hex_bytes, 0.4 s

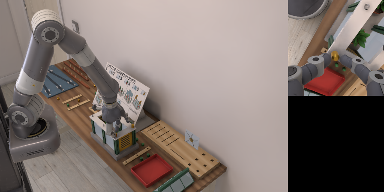R -169 1021 1177, 3 100 8, 35 -9 93, 16, tips 0 -21 176, 30 94 176, 0 18 178, -30 95 177. Camera 2026, -1 57 82, 100 2 0

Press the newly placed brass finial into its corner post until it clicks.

8066FB78865A7FA7FFD6E8007EF80180093A73E80081680080094473B
